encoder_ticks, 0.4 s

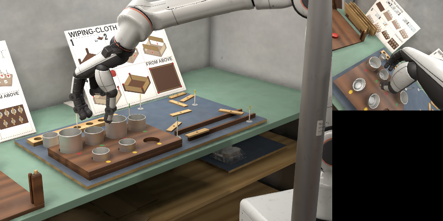R joints -57 6 100 -29 47 14, 414 499 925, 0 -1 -100, 77 64 -1, 53, tips 21 29 177, 34 104 178, 9 103 178, -14 57 94, -31 55 84. Torso joints 322. Base. Camera -908 773 1413, 89 -32 -34, -34 -94 -1
1405,2112,3184,1723,2585,2205,53,21,29,177,34,104,178,9,103,178,-14,57,94,-31,55,84,322,0,0,2048

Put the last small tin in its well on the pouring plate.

1464,2179,3115,1979,2549,1818,53,22,29,177,34,103,178,9,103,178,-14,57,94,-30,55,84,322,0,0,2048
